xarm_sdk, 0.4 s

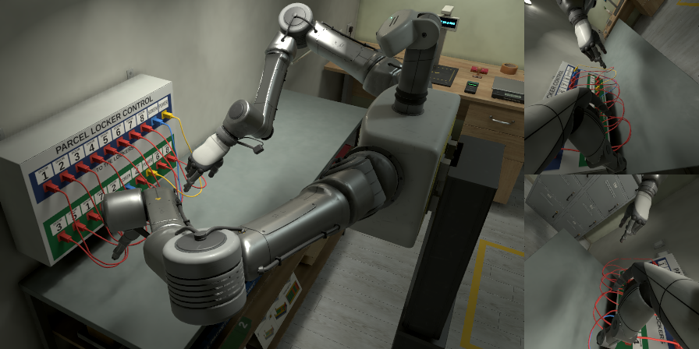R 564 70 271, 39 -10 -92, 27 96 1, 54, tips 11 3 134, 16 99 135, 7 47 80, -11 43 71. L 565 371 277, 40 10 -91, -27 96 -1, 54, tips 11 -3 134, 16 -99 135, 7 -47 80, -11 -43 72. Base. Camera -72 964 1028, 37 -75 -56, -89 -46 3
right.set_servo_cartesian([563.5, 69.8, 270.9, 179.6, 23.5, 164.0])
right.set_gripper_position(440)
right.move_thumb(10.8, 3.2, 134.0)
right.move_index(16.3, 99.0, 135.3)
right.move_middle(7.1, 47.1, 80.1)
right.move_ring(-11.0, 43.4, 71.1)
left.set_servo_cartesian([565.4, 371.2, 277.3, -179.4, 24.4, -164.1])
left.set_gripper_position(439)
left.move_thumb(10.8, -3.3, 134.2)
left.move_index(16.1, -98.9, 135.4)
left.move_middle(7.1, -47.2, 80.2)
left.move_ring(-10.6, -43.1, 71.5)
base.move(0.0, 0.0, 0.0)

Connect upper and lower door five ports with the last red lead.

right.set_servo_cartesian([547.9, 46.3, 250.8, 180.0, 21.4, 163.1])
right.set_gripper_position(443)
right.move_thumb(10.6, 2.9, 133.9)
right.move_index(16.4, 99.2, 135.3)
right.move_middle(7.1, 47.2, 80.1)
right.move_ring(-11.0, 43.4, 71.2)
left.set_servo_cartesian([547.2, 397.9, 251.9, -179.6, 21.7, -163.1])
left.set_gripper_position(438)
left.move_thumb(10.6, -3.2, 134.2)
left.move_index(16.3, -98.8, 135.4)
left.move_middle(7.1, -47.2, 79.4)
left.move_ring(-10.5, -43.2, 71.6)
base.move(-0.1, 0.0, 0.0)
